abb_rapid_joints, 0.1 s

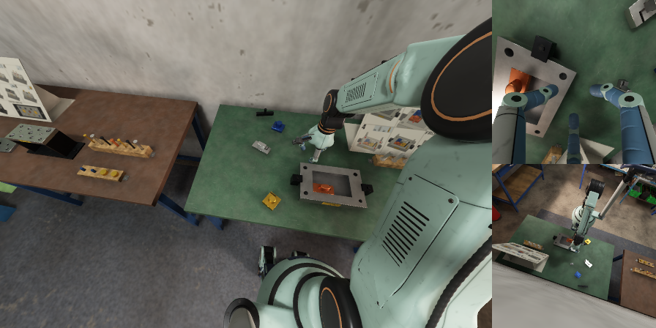R joints -1 22 109 -2 41 7, 452 7 938, 1 -2 -100, 100 -8 1, 56, tips 0 -36 146, 31 18 146, -31 18 147. Torso joints 274. Base. Camera 38 220 1506, 49 7 -87, 15 -99 0
MoveAbsJ [-1.4,22.0,108.9,-1.7,40.6,7.2], vmax, fine, tool0;
g_MoveTo 56.1;
Set_thumb [0.0,-36.0,146.4];
Set_index [31.2,18.1,146.2];
Set_middle [-31.3,17.8,146.6];
Set_torso [273.8];
Set_base [0.0,0.0,0.0];

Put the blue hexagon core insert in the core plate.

MoveAbsJ [-4.6,29.0,97.1,-1.6,45.0,14.3], vmax, fine, tool0;
g_MoveTo 56.2;
Set_thumb [0.0,-36.4,146.0];
Set_index [31.1,18.2,145.9];
Set_middle [-31.2,18.2,145.9];
Set_base [-0.1,0.0,0.0];
